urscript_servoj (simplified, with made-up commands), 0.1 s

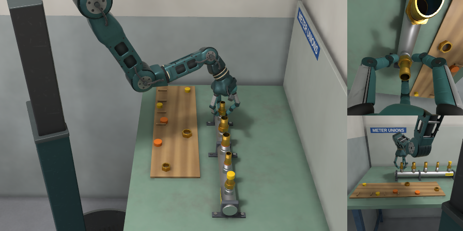R joints -2 18 85 -26 -73 -137, 536 -29 926, 0 1 -100, -77 64 1, 36, tips 0 -26 151, 23 13 152, -23 13 151. Torso joints 811. Base. Camera -158 -1288 1960, 29 75 -60, 93 -36 0
servoj([-0.0363, 0.3199, 1.4786, -0.4612, -1.2787, -2.3907])
rq_move(193)
set_thumb([0.000, -0.026, 0.151])
set_index([0.023, 0.013, 0.152])
set_middle([-0.023, 0.013, 0.151])
set_torso([0.811])
set_base([0.000, 0.000, 0.0000])

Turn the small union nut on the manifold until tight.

rq_move(186)
set_thumb([0.000, -0.029, 0.153])
set_index([0.025, 0.015, 0.153])
set_middle([-0.025, 0.014, 0.152])
set_base([0.000, 0.000, -0.0001])
